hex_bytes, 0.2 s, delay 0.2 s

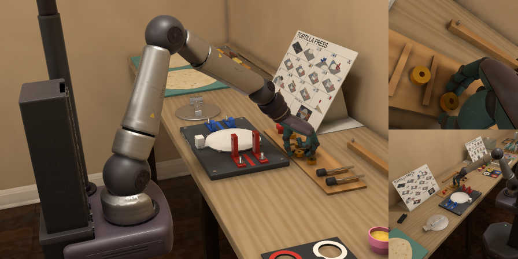R 273 658 1340, -1 100 0, 100 1 -1, 36, tips 15 21 124, 24 72 126, 6 72 125, -10 40 66, -21 39 60. Base. Camera 682, -3 39 92, 100 7 0

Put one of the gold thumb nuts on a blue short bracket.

800800800800800800CC280282E8008007C58008007C3800800800800800800800800800800
